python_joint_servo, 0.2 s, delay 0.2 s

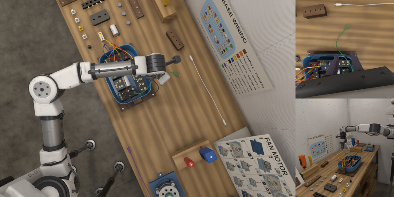R joints -44 107 92 92 -104 -82 148, 802 -40 1029, 10 -4 -99, -28 -96 1, 36. Torso joints 672. Base. Camera 621 -109 1943, 8 5 -100, 58 -82 0
arm.servo_j([-0.767, 1.863, 1.599, 1.611, -1.817, -1.434, 2.585])
arm.gripper.move(0.036)
torso.move(0.672)
base.move(0.000, 0.000, 0.000)

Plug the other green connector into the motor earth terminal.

arm.servo_j([-0.797, 1.755, 1.614, 1.687, -1.593, -1.161, 2.674])
torso.move(0.673)
